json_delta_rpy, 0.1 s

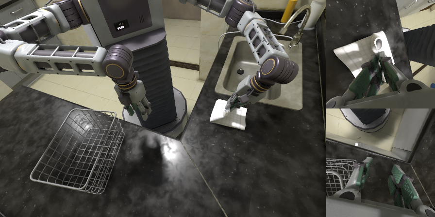R 532 -103 909, 0 0 -100, 71 71 0, 51. L 606 267 826, -31 -31 -90, -67 -60 43, 6. Camera 950 -80 1408, -61 10 -78, 34 93 -14

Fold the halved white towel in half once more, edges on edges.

{"left": {"position": {"x": 5.5, "y": 7.4, "z": -8.5}, "rotation": {"roll": -0.7, "pitch": 1.0, "yaw": 0.8}, "grip": 0.01}}
